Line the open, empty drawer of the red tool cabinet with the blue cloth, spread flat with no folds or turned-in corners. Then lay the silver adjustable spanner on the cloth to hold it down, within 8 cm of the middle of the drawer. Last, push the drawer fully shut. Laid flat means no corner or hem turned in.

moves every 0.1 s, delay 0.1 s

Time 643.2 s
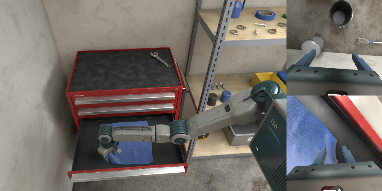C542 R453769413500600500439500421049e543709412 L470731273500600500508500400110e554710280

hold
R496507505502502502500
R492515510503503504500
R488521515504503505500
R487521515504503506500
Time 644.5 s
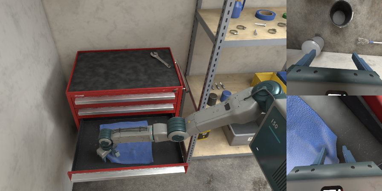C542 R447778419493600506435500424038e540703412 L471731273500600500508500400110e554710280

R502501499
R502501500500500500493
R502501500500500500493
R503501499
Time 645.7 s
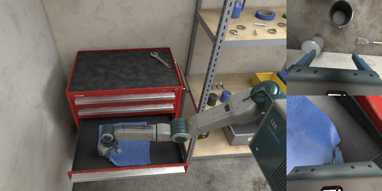C542 R447771419483598494436484425006e549714419 L470731273500600500508500400110e554710280

R502458499483499514500
R501458500483499514500
R501460499483500513500
R502471500488500510500
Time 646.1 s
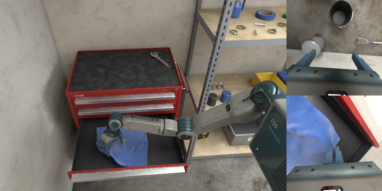C542 R447757419467591475441459430006e557719428 L470731273500600500508500400110e554710280

hold
hold
R500497499
hold
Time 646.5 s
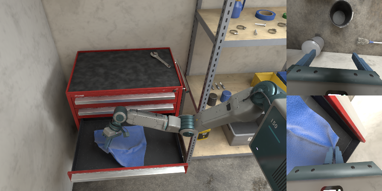C542 R448752419461586468444450434006e559720431 L470731273500600500508500400110e554710280

hold
hold
hold
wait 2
R511500512
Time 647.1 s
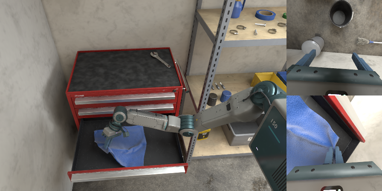C542 R448752419461586468444450434006e558720431 L470731273500600500508500400110e554710280

R521502524
R529506533
R529511532499500500500
R525521528
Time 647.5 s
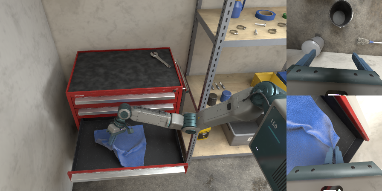C542 R455754428461586468444450434006e566723440 L471731273500600500508500400110e554710280

R521529523500500500500
R518534519503500498500
R516534516505500496500
R514533515509500492500
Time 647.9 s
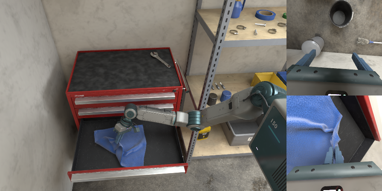C542 R462765435463588470443453433006e572725444 L470731273500600500508500400110e554710280

R511529512511500490500
R507519508510500492500
R504508503
hold
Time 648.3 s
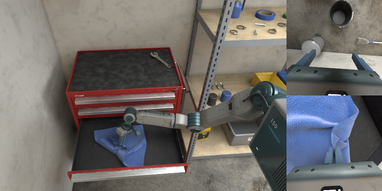C542 R464773439471593479439465429006e571725441 L470731273500600500508500400110e554710280

R502498500
hold
hold
hold
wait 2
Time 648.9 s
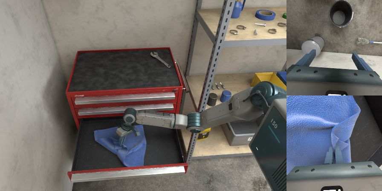C542 R465773439471594480439466428006e571725441 L470731273500600500508500400110e554710280

R501497500500500500512
R501496500500500500530
R500495500
R501495499
R501494499
R501493499
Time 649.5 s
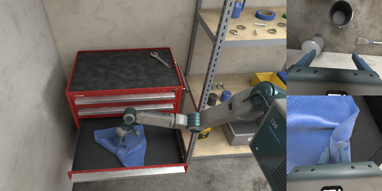C542 R464772439471594480439466428036e571725441 L470731273500600500508500400110e554710280

R498489496503500496500
R495485491506499492500
R491485485510499487500
R490487482512499484500
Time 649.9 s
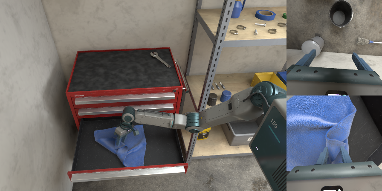C542 R463769437477596483438472427036e565723437 L471731273500600500508500400110e554710280

R489489481513499482500
R490490482513499483500
R494492487509500488500
R498494493505500494500
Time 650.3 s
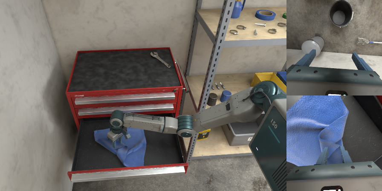C542 R459766431497600497435496424036e551715425 L470731273500600500508500400110e554710280

hold
R501498500
hold
hold
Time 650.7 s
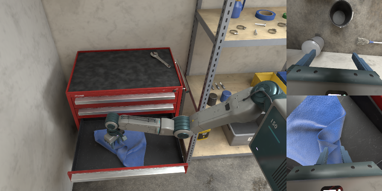C542 R459765430500600500435500424036e550714424 L471731273500600500508500400110e554710280

R500508501
R499518502
R498526504
R497526504
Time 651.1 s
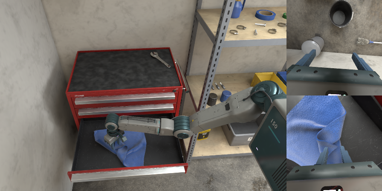C542 R459769431500600500435500424036e549713423 L471731273500600500508500400110e554710280

R498520503
R500512501
R502505499
R502501499500500500490
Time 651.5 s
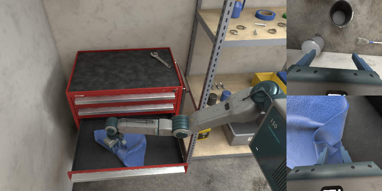C542 R458776432500600500435500424036e548712423 L470731273500600500508500400110e554710280

R501500499500500500490
R500499500500500500490
R501499500
R502499499
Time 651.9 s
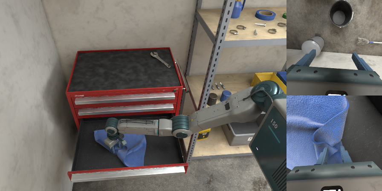C542 R458777432500600500435500424028e548712423 L470731273500600500508500400110e554710280

R502499499500500500490
R501499500500500500490
R501499500500500500492
R501499499500500500492
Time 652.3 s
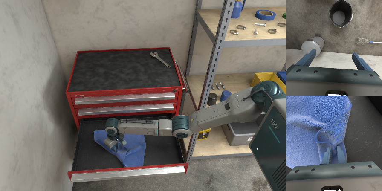C542 R458777432500600500435500424008e548712423 L471731273500600500508500400110e554710280

R502499499500500500495
hold
hold
hold
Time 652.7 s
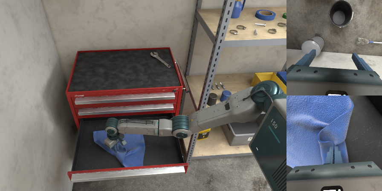C542 R458777432500600500435500424003e548712423 L470731273500600500508500400110e554710280

R501499499
R498493495498500503500
R491482488495501508500
R484476482493502513500
R480477478491502515500
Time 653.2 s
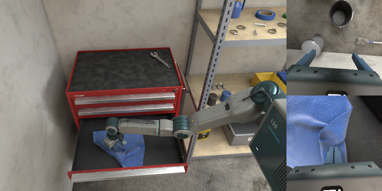C542 R455773429493600496435492425003e550714423 L470731273500600500508500400110e554710280

R478484475490502517500
R477490473489502517500
R475494473489503517500
R475498472490502517500
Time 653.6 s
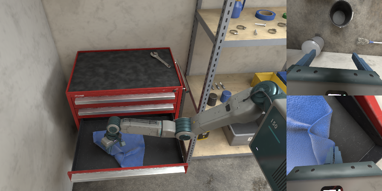C542 R447769420474595485436471428003e552717422 L470731273500600500508500400110e554710280

R474504471491502516500
R474510470491502515500
R474512471492502513500
R476513473494502510500
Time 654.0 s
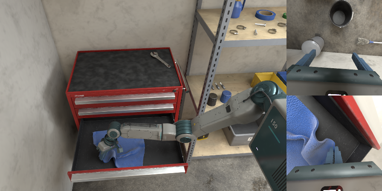C542 R438772410458587476441453434003e552717419 L470731273500600500508500400110e554710280

R478513475496501507500
R479511478
R485508482
R492503489
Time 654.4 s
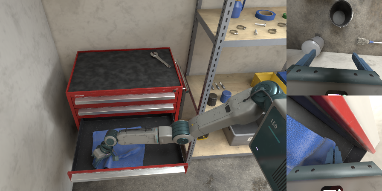C542 R430777402452584473444447436003e545710413 L470731273500600500508500400110e554710280

hold
hold
hold
hold
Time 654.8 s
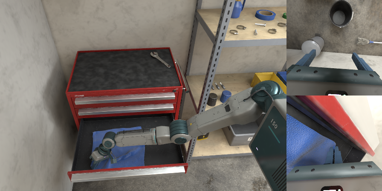C542 R429777401452584473444448436002e544709413 L471731273500600500508500400110e554710280

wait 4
R502498500
hold
hold
hold
R502496500500500501513
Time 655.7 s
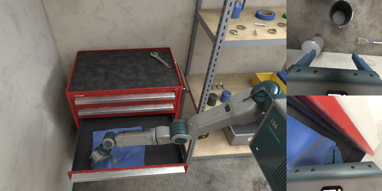C542 R429777401452584473444448436002e544709413 L470731273500600500508500400110e554710280

R502495500500500501529
R502494500
R501494500500500500500
R501494499
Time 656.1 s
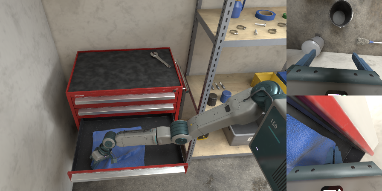C542 R429776401452583473444447436022e545710413 L470731273500600500508500400110e554710280

R503495501
R510492510503504499500
R519489521506508498500
R529490533510512496500
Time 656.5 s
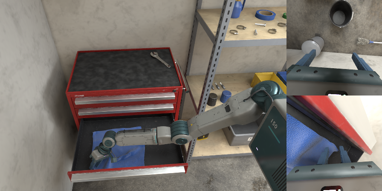C542 R431774403452584476442449436032e549714414 L470731273500600500508500400110e554710280

R535493541512515496500
R538497545514516495500
R540499546514517495500
R540499546514517495500
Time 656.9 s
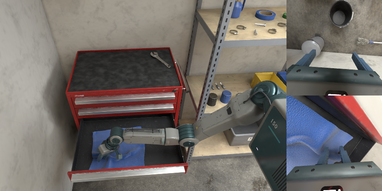C542 R442772416454589496429461441031e560724418 L471731273500600500508500400110e554710280

R540499546514517495500
R540498546514517495500
R541497546514517494500
R541497545514517494500
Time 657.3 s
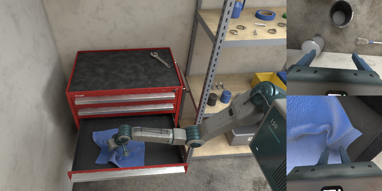C542 R456772432461590519417474451032e569730422 L470731273500600500508500400110e554710280

R541497546514518495500
R541498545514518495500
R541498545514517495500
R541497545514517494500
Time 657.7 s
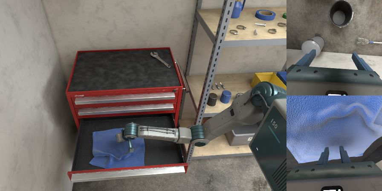C542 R470772447473587540407486467032e576733426 L470731273500600500508500400110e554710280

R542496545514517494500
R542496544514517494500
R540496542514516495500
R529496530510512497500
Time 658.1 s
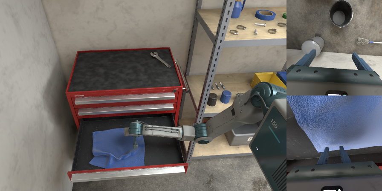C542 R484771463488581558401497484032e581735432 L470731273500600500508500400110e554710280

hold
R505498504502502499500
hold
hold
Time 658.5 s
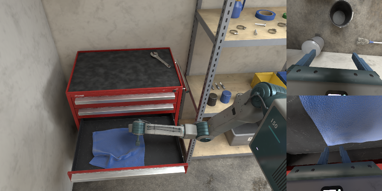C542 R489771469495577564400500492031e583735433 L470731273500600500508500400110e554710280

hold
hold
hold
R500498500
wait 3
R478500494500498500519
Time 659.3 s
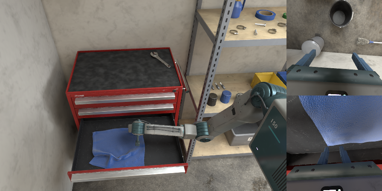C542 R489771469495577564400500492031e582735433 L470731273500600500508500400110e554710280

R456502488500497500539
R437503483500496500500
R433504481500495500540
R434503482500495501540
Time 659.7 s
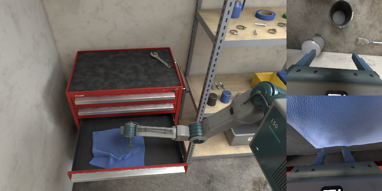C542 R471772464493577564401501488068e566728425 L470731273500600500508500400110e554710280

R440505483500495501522
R459510488500496501500
R479515494
R499513508500500501500
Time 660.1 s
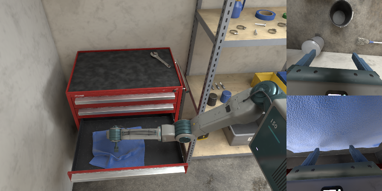C542 R455776460490576564401501484090e550715419 L470731273500600500508500400110e554710280

R510507520500502501500
R516501529500504500500
R519501532499504500500
R522501531499504500500
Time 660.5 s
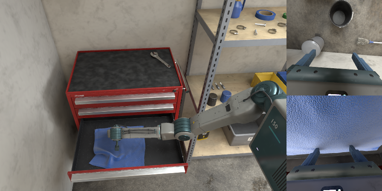C542 R459777468492576564401500487090e551716423 L471731273500600500508500400110e555710280

R525501528500504500500
R530501525
R530500522500503500496
R523492514
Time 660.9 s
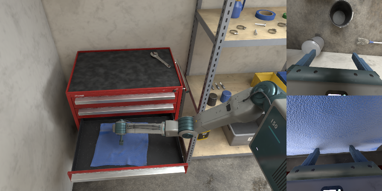C542 R467777477494576564400500491090e560721430 L470731273500600500508500400110e554710280

R513482504500501500490
R506470491500500500490
R504465482500500500490
R503472483
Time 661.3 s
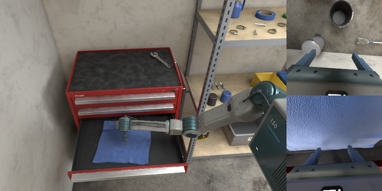C542 R470770476494577564400500491080e564724432 L470731273500600500508500400110e554710280

R502484490
hold
hold
R501499500
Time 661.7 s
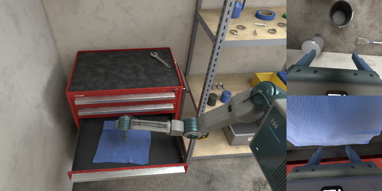C542 R470766473494577564400500492070e564725431 L470731273500600500508500400110e554710280

hold
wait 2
R509501481494497498493
R517504461487494496486
R524506446482491495500
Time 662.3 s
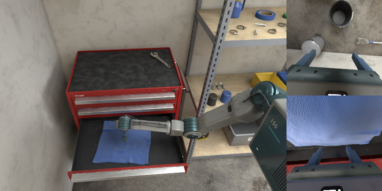C542 R472767470494579561401501490070e567727430 L470731273500600500508500400110e554710280

R525505442480490495479
R526506441479490495500
R526507441479490494493
R526507441480490494500
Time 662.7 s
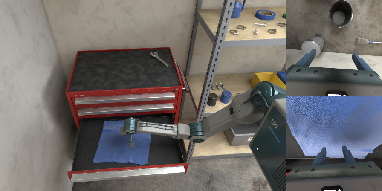C542 R480769451493591541402502478042e575732428 L471731273500600500508500400110e554710280

R526506440480490494493
R526505440479490494500
R526505441479490495495
R524507447481491495500
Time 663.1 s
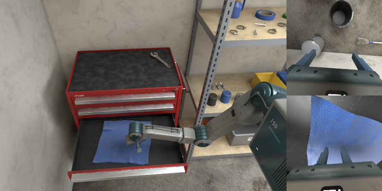C542 R489772431496598518406502466030e580736424 L470731273500600500508500400110e554710280

R520510455484493496500
R513516471490496497500
R509520485495497498500
R515516496498495499500
